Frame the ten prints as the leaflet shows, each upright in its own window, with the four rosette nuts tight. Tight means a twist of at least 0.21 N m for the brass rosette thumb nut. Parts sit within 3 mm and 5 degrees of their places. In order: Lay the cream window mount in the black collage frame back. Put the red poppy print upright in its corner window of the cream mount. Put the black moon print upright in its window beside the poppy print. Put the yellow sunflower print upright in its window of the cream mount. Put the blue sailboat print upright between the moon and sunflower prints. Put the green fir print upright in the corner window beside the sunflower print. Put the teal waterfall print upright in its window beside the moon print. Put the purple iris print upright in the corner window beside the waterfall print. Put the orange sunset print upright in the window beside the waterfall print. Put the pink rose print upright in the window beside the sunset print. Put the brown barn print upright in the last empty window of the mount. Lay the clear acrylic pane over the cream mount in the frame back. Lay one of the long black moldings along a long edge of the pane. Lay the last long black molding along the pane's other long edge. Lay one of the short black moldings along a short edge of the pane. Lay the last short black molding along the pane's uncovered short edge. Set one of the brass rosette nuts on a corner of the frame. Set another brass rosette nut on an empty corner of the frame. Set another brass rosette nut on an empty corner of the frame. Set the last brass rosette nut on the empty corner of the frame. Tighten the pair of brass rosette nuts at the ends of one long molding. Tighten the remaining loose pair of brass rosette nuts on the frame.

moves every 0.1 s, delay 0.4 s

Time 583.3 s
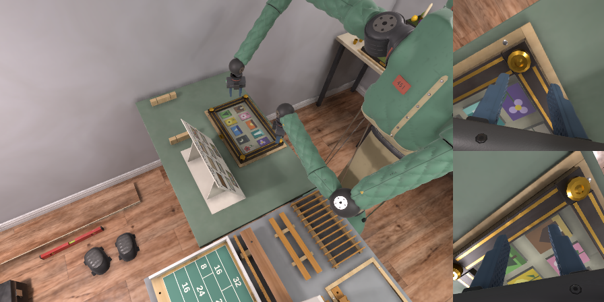C556 R520796553500600500598500518046e594653605 L578799472500600500483500401046e625747354

R515509507500478500500
R509506503501489500500
hold
R502499499500499500500
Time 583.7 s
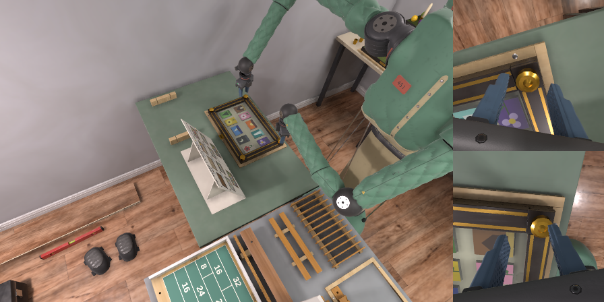C556 R532799559500600499565500576046e601649608 L581802473500600500498500400046e631752357

hold
hold
hold
hold
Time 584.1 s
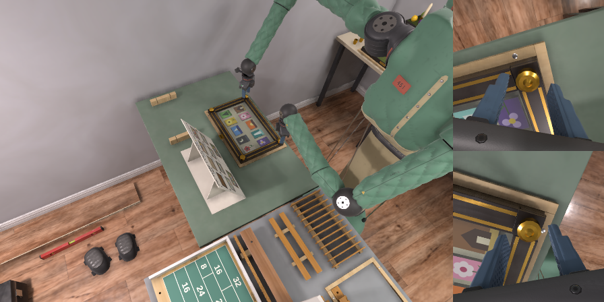C556 R535802561500600500553500585046e601649608 L581802473500600500498500400046e631752357

R501498499 L501499499
R500498499
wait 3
R502505500500500500493 L501505500500500500493
R502511500 L501511500
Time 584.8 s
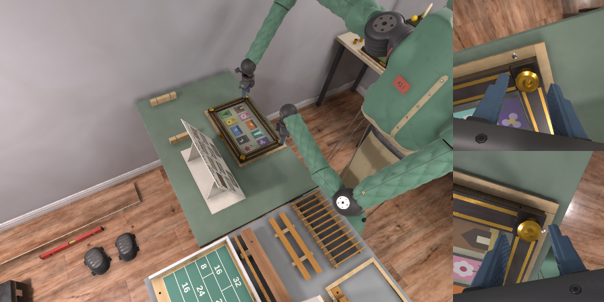C556 R535802561500600500552500585046e601649608 L581802473500600500498500400046e631752357

R502512500 L501513500
R502509500500501501480 L501510500500501501480
R502505499
R502502499500500500500 L501502499
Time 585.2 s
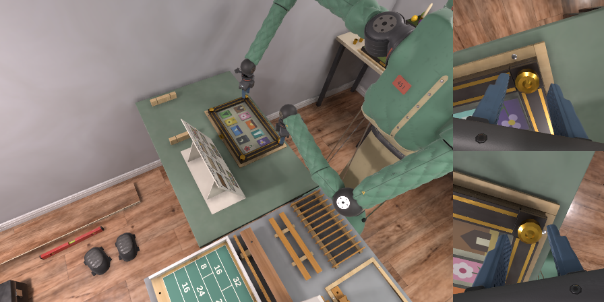C556 R535804561500600500552500585039e600650608 L581804473501600500498500400039e631753357

hold
R502502499500504500500 L501502499500503500500
R502502499500523500500 L501502499500522500500
R502502499500543500500 L501502499500543500500e471473494
